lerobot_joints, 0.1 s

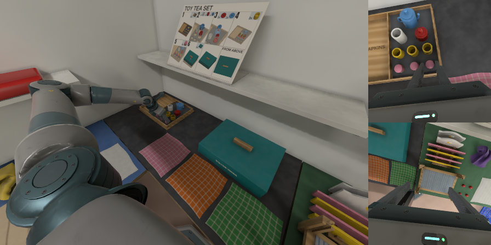R joints 142 61 -110 124 -56 98 -119, 410 -323 1147, 0 0 -100, 0 -100 0, 128. L joints 93 85 -112 108 -107 46 24, 559 559 812, 45 -4 -89, -9 -100 0, 35. Torso joints 648. Base. Head 38 42. Camera 120 52 1380, 58 46 -67, 62 -79 0
{"right_j1.pos": 141.6, "right_j2.pos": 61.2, "right_j3.pos": -110.0, "right_j4.pos": 124.1, "right_j5.pos": -55.8, "right_j6.pos": 98.4, "right_j7.pos": -118.8, "right_grip.pos": 100, "left_j1.pos": 93.1, "left_j2.pos": 85.3, "left_j3.pos": -112.4, "left_j4.pos": 107.6, "left_j5.pos": -106.9, "left_j6.pos": 46.3, "left_j7.pos": 24.1, "left_grip.pos": 27, "t1.pos": 648.1, "forward.pos": 0.0, "left.pos": 0.0, "turn_left.pos": 0.0, "pan.pos": 38.0, "tilt.pos": 42.0}

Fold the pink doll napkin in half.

{"right_j1.pos": 141.6, "right_j2.pos": 61.1, "right_j3.pos": -110.0, "right_j4.pos": 124.1, "right_j5.pos": -55.8, "right_j6.pos": 98.4, "right_j7.pos": -118.8, "right_grip.pos": 100, "left_j1.pos": 94.8, "left_j2.pos": 87.9, "left_j3.pos": -110.3, "left_j4.pos": 110.2, "left_j5.pos": -105.9, "left_j6.pos": 49.9, "left_j7.pos": 22.5, "left_grip.pos": 27, "t1.pos": 648.1, "forward.pos": 0.2, "left.pos": -0.2, "turn_left.pos": 0.0, "pan.pos": 37.9, "tilt.pos": 42.0}
